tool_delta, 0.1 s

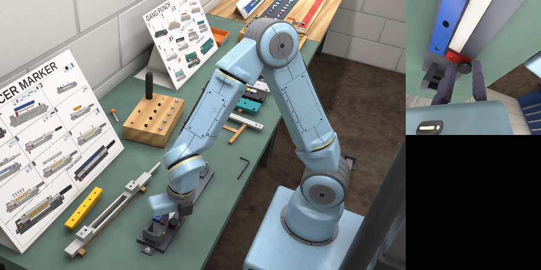R 10 815 683, 0 100 0, 93 0 37, 30. Base. Camera 1717, 5 62 78, 100 -9 0

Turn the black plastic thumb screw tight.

R507498500500500446499 B500500500
